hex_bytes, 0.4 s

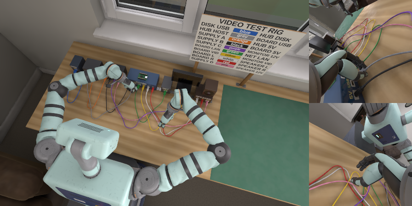R 51 929 263, 0 100 1, -74 0 -67, 30, tips 13 18 104, 20 60 105, 6 61 105. L -157 995 492, 1 100 3, -94 0 33, 9, tips 13 -27 104, 21 -45 105, 6 -51 105. Base. Camera 1792, -1 93 38, 100 1 0

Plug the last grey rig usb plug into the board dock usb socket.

B914BB6E0800800800A05800800800800800800800800800800800800800800800FFF800800800800800800800800800800800800
